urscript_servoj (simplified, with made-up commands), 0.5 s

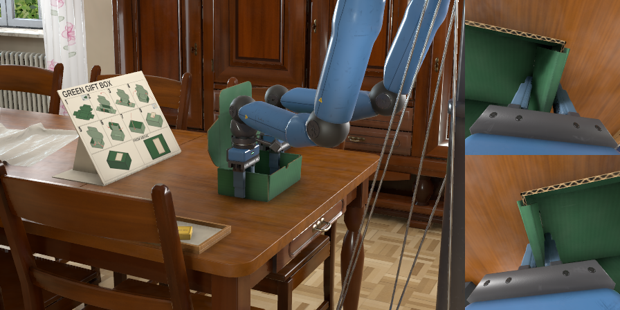R joints -10 12 80 0 -92 2, 503 -141 15, 0 0 -100, -13 99 0, 13. L joints -19 9 85 0 -94 27, 472 78 22, 0 -1 -100, -13 99 -1, 41. Torso joints 706. Base. Camera -587 1659 636, 55 -79 -26, -82 -57 0
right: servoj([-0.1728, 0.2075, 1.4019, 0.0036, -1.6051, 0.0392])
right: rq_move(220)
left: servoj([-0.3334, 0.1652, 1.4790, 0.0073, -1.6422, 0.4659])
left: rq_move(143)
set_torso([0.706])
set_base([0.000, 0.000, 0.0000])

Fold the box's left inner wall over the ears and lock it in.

right: servoj([-0.1720, 0.2114, 1.3776, -0.0021, -1.5927, 0.0390])
right: rq_move(245)
left: servoj([-0.3338, 0.1729, 1.4678, 0.0022, -1.6466, 0.4651])
left: rq_move(255)
set_base([0.000, 0.000, 0.0001])
